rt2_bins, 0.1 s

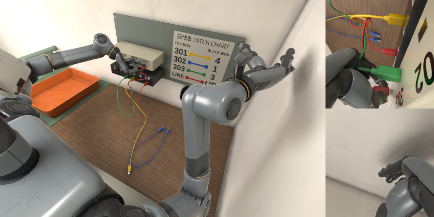R 560 -266 584, 89 37 26, 41 -91 -11, 96, tips 17 -13 122, 29 106 123, 6 107 125, -18 107 121. L 634 229 337, 71 -71 -5, 40 33 85, 0, tips 14 -37 123, 24 -57 125, 6 -45 64, -14 -42 56. Base. Camera 81 -277 733, 62 40 -68, 58 -81 5

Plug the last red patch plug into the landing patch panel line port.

0 127 128 128 128 128 128 0 128 128 128 128 128 128 128 128 128 128 128 128 129 128 128 128 128 128 255 128 128 128 128 128 128 128 128 128 128 128 128 128 128 128
